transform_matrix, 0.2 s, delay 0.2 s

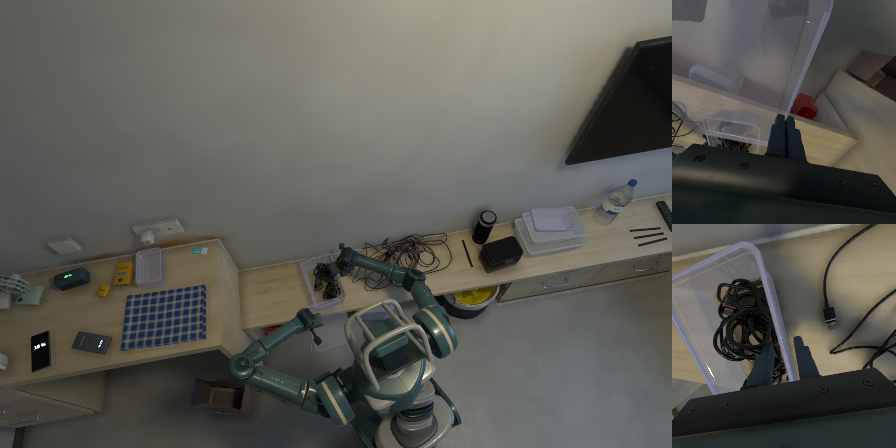R 571 -97 63, 15 21 -97, -20 -95 -23, 28. L 375 146 192, 14 -4 -99, 24 97 0, 1. Base. Camera -224 236 1998, 46 -21 -86, -51 -86 -7
right matrix: 0.968 -0.201 0.151 0.571 -0.230 -0.951 0.207 -0.097 0.102 -0.235 -0.967 0.063; gripper: 0.028
left matrix: -0.959 0.244 0.143 0.375 0.241 0.970 -0.038 0.146 -0.148 -0.002 -0.989 0.192; gripper: 0.001
base: 0.000 0.000 0.000

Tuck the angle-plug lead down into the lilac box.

right matrix: 0.967 -0.200 0.160 0.572 -0.229 -0.953 0.196 -0.096 0.113 -0.227 -0.967 0.099; gripper: 0.068
left matrix: -0.959 0.244 0.143 0.375 0.241 0.970 -0.039 0.146 -0.148 -0.003 -0.989 0.192; gripper: 0.000
